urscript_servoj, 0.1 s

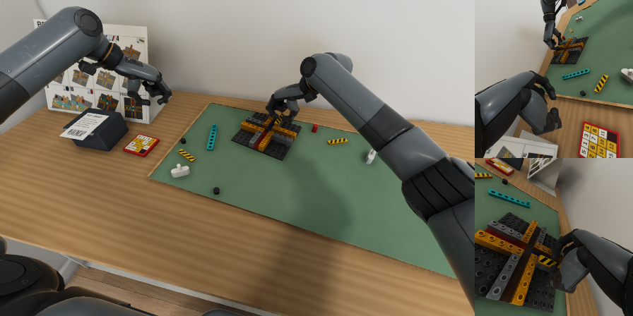R joints 72 23 -46 59 79 -66 -24, 713 20 40, -1 3 -100, 45 89 3, 3, tips 17 31 108, 25 57 109, 6 44 71, -13 40 64. L joints 36 82 -18 95 108 -75 -33, 577 378 124, 1 0 -100, -62 79 0, 7, tips 17 -30 107, 25 -63 109, 6 -44 75, -13 -40 67. Torso joints 503. Base. Camera 127 19 457, 66 16 -73, 24 -97 0
servoj([1.2487, 0.4025, -0.8053, 1.0276, 1.3867, -1.1535, -0.4110]) # right
rq_move(247) # right
set_thumb([0.017, 0.031, 0.108]) # right
set_index([0.025, 0.057, 0.109]) # right
set_middle([0.006, 0.044, 0.071]) # right
set_ring([-0.013, 0.040, 0.064]) # right
servoj([0.6273, 1.4370, -0.3102, 1.6631, 1.8830, -1.3080, -0.5754]) # left
rq_move(236) # left
set_thumb([0.017, -0.030, 0.107]) # left
set_index([0.025, -0.063, 0.109]) # left
set_middle([0.006, -0.044, 0.075]) # left
set_ring([-0.013, -0.040, 0.067]) # left
set_torso([0.503])
set_base([0.000, 0.000, 0.0000])

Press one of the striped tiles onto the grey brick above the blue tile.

servoj([1.2491, 0.4007, -0.8062, 1.0249, 1.3865, -1.1528, -0.4117]) # right
rq_move(253) # right
set_thumb([0.017, 0.032, 0.107]) # right
set_index([0.025, 0.056, 0.109]) # right
servoj([0.6280, 1.4362, -0.3108, 1.6619, 1.8826, -1.3085, -0.5759]) # left
set_middle([0.006, -0.043, 0.074]) # left
set_base([0.000, 0.000, 0.0003])
